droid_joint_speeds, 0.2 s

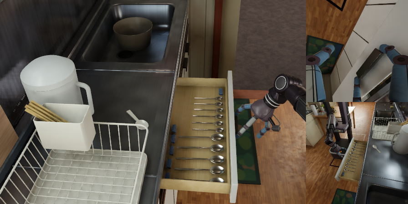R joints -23 69 89 28 -78 -69, 599 363 17, 0 51 -86, 0 86 51, 122, tips 0 -69 147, 60 34 147, -60 34 147. Torso joints 421. Camera -436 511 973, 77 15 -62, 14 -99 -7

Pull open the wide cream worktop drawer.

[0.03, -0.005, -0.005, 0.01, -0.01, -0.03, 0.12, 0.000, 0.000, 0.000, 0.000, 0.000, 0.000, 0.000, 0.000, 0.000, 0.000]
